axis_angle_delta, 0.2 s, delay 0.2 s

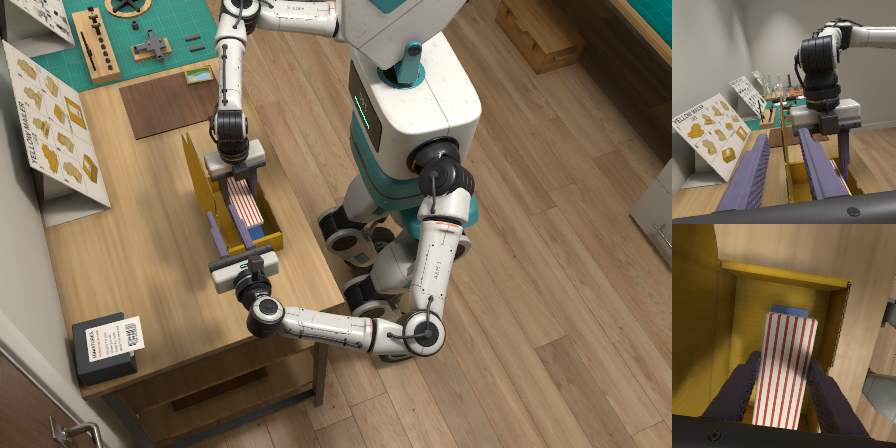R 440 -11 96, 0 0 -100, -99 -11 0, 55. L 501 146 268, 10 -99 -9, -99 -10 0, 36. Base. Camera 552 903 1424, -20 -49 -85, -95 30 5

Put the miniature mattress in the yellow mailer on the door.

right position: -0.1 -0.1 -2.6; rotation: 0.90 -0.41 0.15 0.1; gripper: 4.7
left position: 0.0 0.0 0.0
base: 0.0 0.0 0.0
